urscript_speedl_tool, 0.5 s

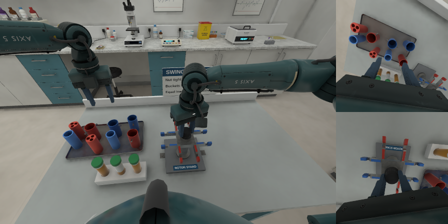R 66 360 295, 0 100 0, -92 0 -40, 33. L -244 285 380, 0 100 0, 96 0 28, 57. Base. Camera 520, 0 67 74, 100 0 0

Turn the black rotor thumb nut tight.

speedl(in_tool([0.000, 0.000, 0.001, 0.01, -0.02, 2.23]), a=5) # right
rq_move(185) # right
speedl(in_tool([0.000, 0.000, 0.000, 0.00, 0.00, 0.00]), a=5) # left
rq_move(124) # left
set_base([0.000, 0.000, 0.000])
